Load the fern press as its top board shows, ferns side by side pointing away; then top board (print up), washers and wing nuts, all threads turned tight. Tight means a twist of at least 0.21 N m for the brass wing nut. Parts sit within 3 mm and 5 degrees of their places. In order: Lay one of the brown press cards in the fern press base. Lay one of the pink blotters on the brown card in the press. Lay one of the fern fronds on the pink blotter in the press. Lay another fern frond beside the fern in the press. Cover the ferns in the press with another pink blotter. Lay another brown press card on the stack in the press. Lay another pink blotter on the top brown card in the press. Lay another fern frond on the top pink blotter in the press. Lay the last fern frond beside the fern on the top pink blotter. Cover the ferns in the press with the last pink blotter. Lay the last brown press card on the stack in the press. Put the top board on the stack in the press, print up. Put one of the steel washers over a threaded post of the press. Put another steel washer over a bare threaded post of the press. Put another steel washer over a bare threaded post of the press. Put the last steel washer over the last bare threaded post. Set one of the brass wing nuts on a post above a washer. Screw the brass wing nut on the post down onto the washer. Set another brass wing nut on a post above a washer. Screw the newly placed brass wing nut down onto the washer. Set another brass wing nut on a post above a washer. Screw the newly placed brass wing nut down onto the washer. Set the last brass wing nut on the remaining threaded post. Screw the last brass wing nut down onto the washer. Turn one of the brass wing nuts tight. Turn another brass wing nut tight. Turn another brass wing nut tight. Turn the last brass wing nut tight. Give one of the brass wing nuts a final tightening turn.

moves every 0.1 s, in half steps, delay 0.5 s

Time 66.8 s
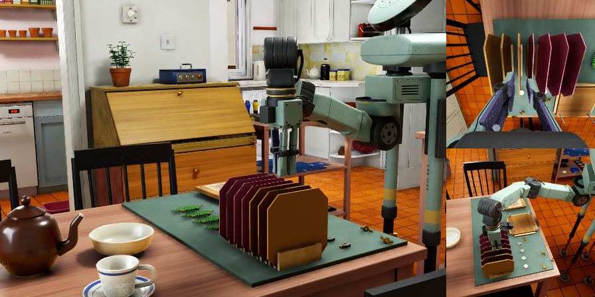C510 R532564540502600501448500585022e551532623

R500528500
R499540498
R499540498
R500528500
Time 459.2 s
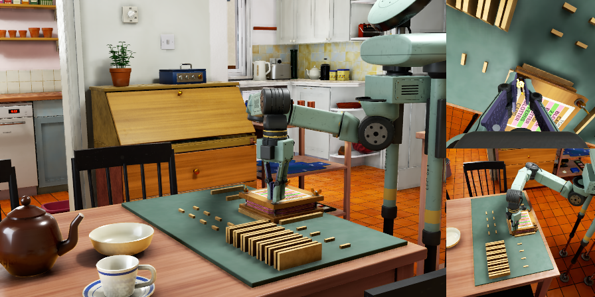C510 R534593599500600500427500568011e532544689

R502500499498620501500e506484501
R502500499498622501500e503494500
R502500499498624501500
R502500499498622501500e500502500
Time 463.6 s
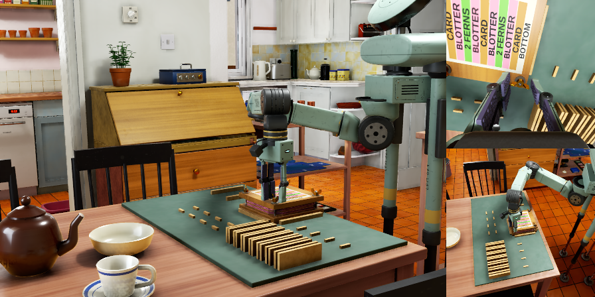C510 R534594599500600500574500433038e532544689

R498500501502380499500e501494502
R498500501502380499500
R500498500500378500500
R502502499500380500500e501498502
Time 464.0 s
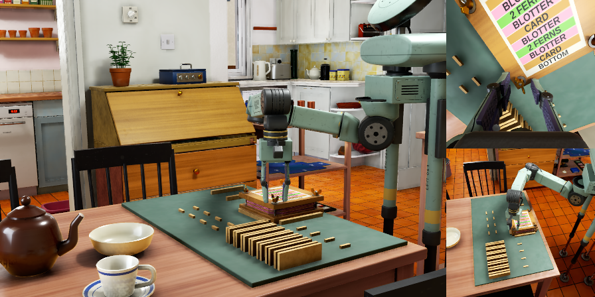C510 R534594599500600500599500510038e532546689

R500502500500378500500e503488500
R498498501501378502500
R497498500500380500500
R499502498500380500500e501494502
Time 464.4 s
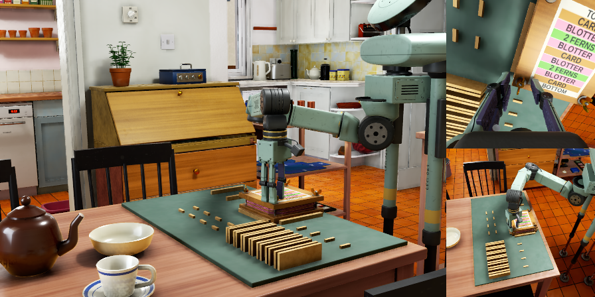C510 R534594599500600500557500582038e532546689

R500502500500380500500
R500498500501378502500
R500500500500380500500
R500500500500412500500
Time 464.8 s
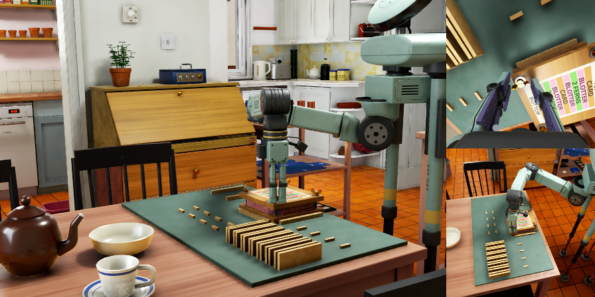C510 R534594599500600500475500597038e532547689

R500500500500458500500
hold
hold
R500500500500500500483
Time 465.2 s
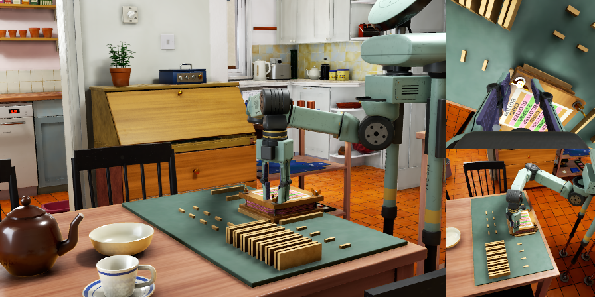C510 R534594599500600500411500546038e531548689

hold
hold
hold
hold
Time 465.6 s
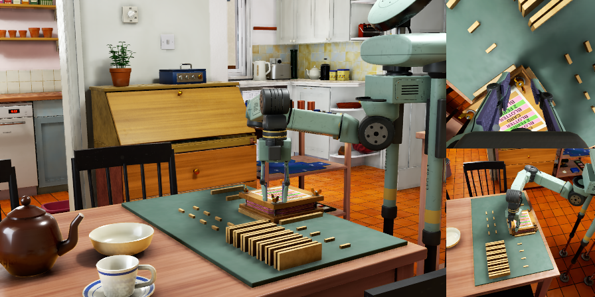C510 R533594599500600500400500508038e531550688

hold
R500500500500502500479
R500500500500534500500
R500500500500580500500
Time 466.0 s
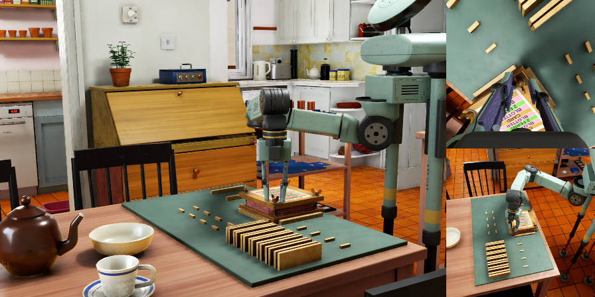C510 R533594599500600500400500508025e531550688

R498500501500612500500
R500500500500620500500
R500500500500622500500
R500500500500622500500
R500500500498622501500
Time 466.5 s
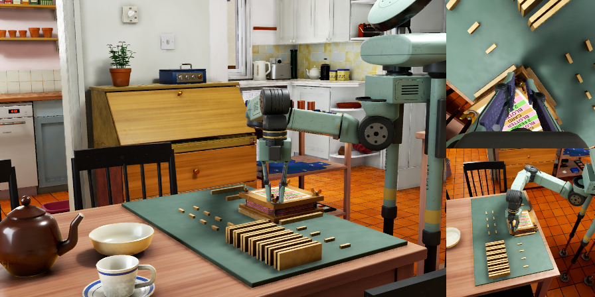C510 R534594599501600500401501515017e531550688

R500500500498620501500
R500500500500624500500e512460504
R502500499500622500500
R502500499498622501500
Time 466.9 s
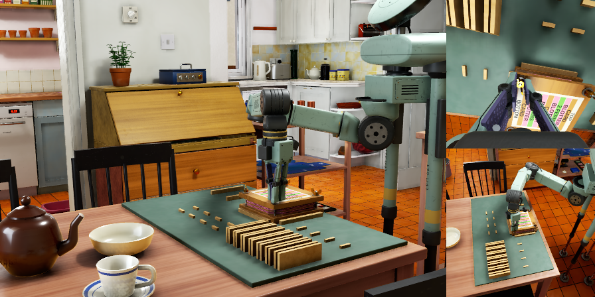C510 R534594599500600500442500582011e532545689

R502500499498620501500e505484504
R500500500498622501500e501498502
R499500498498622501500
R499500498498622501500e500502500
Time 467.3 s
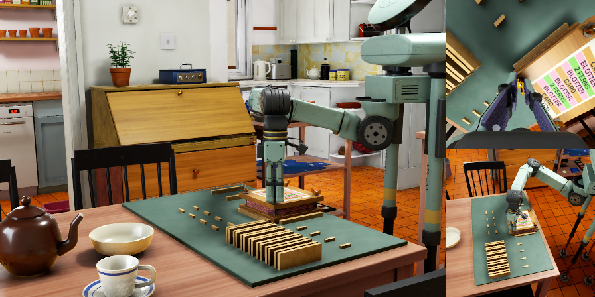C510 R534594599500600501524499597011e534538689

R499500498498624501500
R499500498500622500500e496510501
R499500498500618500500e497506500
R499500498498620501500e502496499
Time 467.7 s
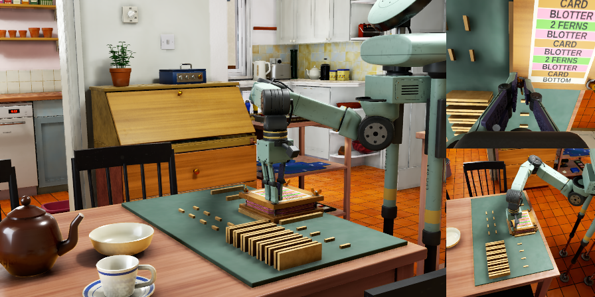C510 R534594599500600500589500546011e535534690

R499500498500620500500e500502500
R499500498500620500500
R499500498500622500500e499502498
R500500500500624500500e498502501
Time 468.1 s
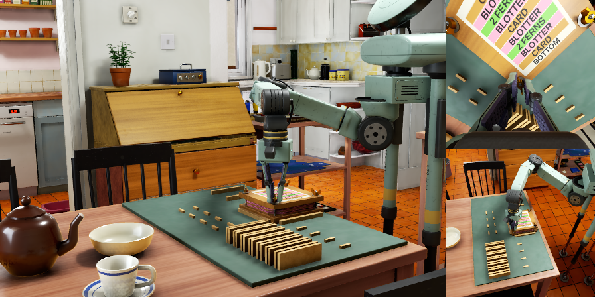C510 R534594599500600500593500463011e536533689

R500500500500622500500
R500500500500624500500e500500500
R500500500500622500500e500502500
R500500500500620500500
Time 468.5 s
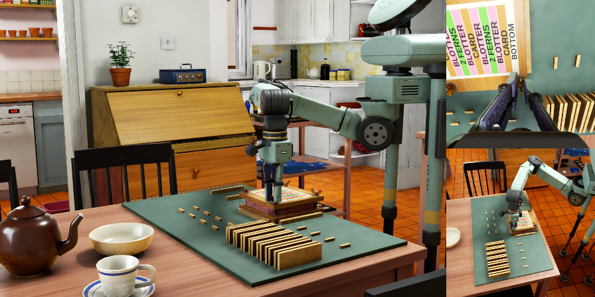C510 R534594599501600500535500406011e536533689

R500500500500618500500
R500500500500590500500
R500500500500544500500
hold
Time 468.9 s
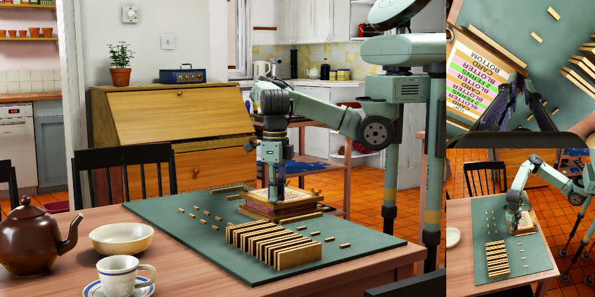C510 R534594599500600500451500413011e536533690

hold
R500500500500500500512
hold
hold
